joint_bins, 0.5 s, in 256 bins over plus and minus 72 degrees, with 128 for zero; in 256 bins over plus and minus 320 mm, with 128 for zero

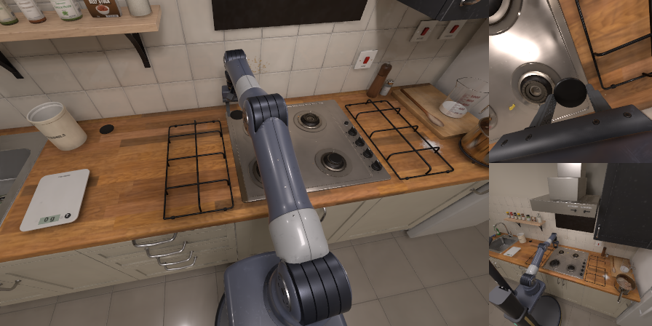R joints -4 73 17 0 90 9, 739 46 93, 1 -1 -100, 9 100 -1, 61. Torso joints 566. Base. Head -10 52. Camera 17 141 675, 61 -11 -79, -17 -99 0

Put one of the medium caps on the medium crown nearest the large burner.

138 127 138 128 120 118 117 128 128 128 128 128 128
